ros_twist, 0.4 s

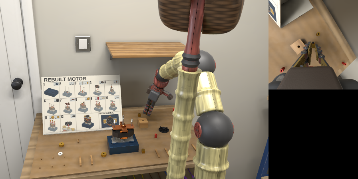R 703 -130 80, 36 7 -93, 67 -71 21, 13. Base. Camera -439 520 766, 83 -40 -39, -42 -91 5

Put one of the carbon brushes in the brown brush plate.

twist: {linear: {x: -0.205, y: 0.171, z: 0.096}, angular: {x: 0.15, y: 0.09, z: -0.96}}
gripper: {position: 0.008}
cmd_vel: {linear: {x: 0.000, y: 0.000}, angular: {z: 0.000}}
